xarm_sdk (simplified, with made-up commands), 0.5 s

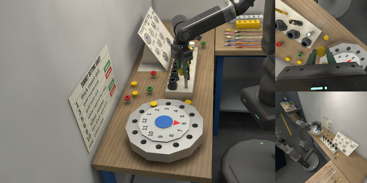R 498 -98 206, 0 -1 -100, -31 95 -1, 32. Base. Camera 781 919 895, -5 -80 -60, -98 16 -13
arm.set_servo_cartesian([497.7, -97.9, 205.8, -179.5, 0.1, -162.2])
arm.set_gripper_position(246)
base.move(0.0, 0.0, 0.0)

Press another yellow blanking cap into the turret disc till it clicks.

arm.set_servo_cartesian([529.1, 1.0, 151.3, -179.7, 0.0, -155.3])
arm.set_gripper_position(140)
base.move(-0.2, -0.2, 0.0)
